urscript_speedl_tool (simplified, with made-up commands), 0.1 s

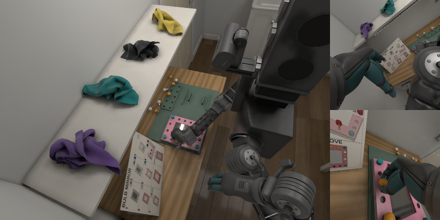R -51 1187 519, 1 100 0, -63 0 78, 21, tips 14 27 124, 24 63 125, 6 63 124, -10 43 55. L 140 676 120, 0 100 0, 93 0 -36, 96, tips 15 12 123, 21 -106 124, 4 -106 125, -13 -107 122. Base. Camera 1250, -9 84 54, 99 11 0

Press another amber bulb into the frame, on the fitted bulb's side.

right: speedl(in_tool([-0.002, 0.000, -0.072, 0.00, 0.00, 0.00]), a=5)
right: rq_move(239)
right: set_thumb([0.000, 0.000, 0.000])
right: set_index([0.000, 0.000, 0.000])
right: set_middle([0.000, 0.000, 0.000])
right: set_ring([0.000, 0.000, 0.000])
left: speedl(in_tool([0.000, 0.000, 0.000, 0.00, 0.00, 0.00]), a=5)
left: rq_move(0)
left: set_thumb([0.000, 0.000, 0.000])
left: set_index([0.000, 0.000, 0.000])
left: set_middle([0.000, 0.000, 0.000])
left: set_ring([0.000, 0.000, 0.000])
set_base([0.000, 0.000, 0.00])
